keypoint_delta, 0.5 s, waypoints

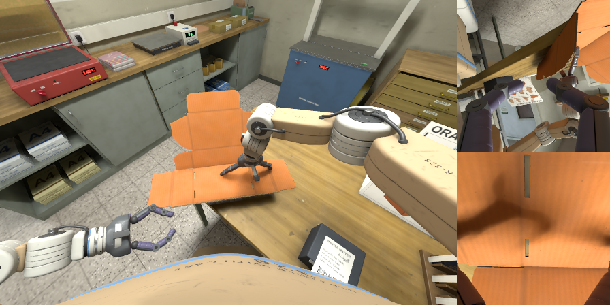R 75 576 349, -3 99 14, -99 -1 -15, 126, tips 0 -101 126, 0 103 128. L -169 488 122, 82 47 34, -26 -24 94, 30, tips 0 25 145, 0 -22 145. Base. Head 0 52. Camera 1431, 0 78 62, 100 0 0

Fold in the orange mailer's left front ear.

R501512498501500500501501499t500503502i500493505 L457529524505534466499510430t500506502i500490502 B500500500
